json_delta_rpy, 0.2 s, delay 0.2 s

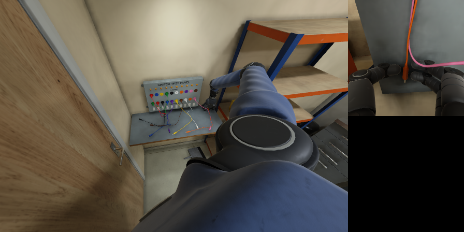R 527 -1008 2, 4 -3 -100, 67 74 1, 22, tips 0 -23 158, 15 21 159, -15 22 160. Base. Head -44 46. Camera 113 -68 913, 49 -48 -73, -70 -72 0

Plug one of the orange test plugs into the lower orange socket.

{"arm": {"position": {"x": 0.3, "y": -0.1, "z": -0.3}, "grip": 0.09, "thumb": {"thumb_x": 0.0, "thumb_y": 3.0, "thumb_z": -0.9}, "index": {"index_x": 0.0, "index_y": -2.0, "index_z": -0.8}, "middle": {"middle_x": 0.0, "middle_y": -2.1, "middle_z": -1.0}}}
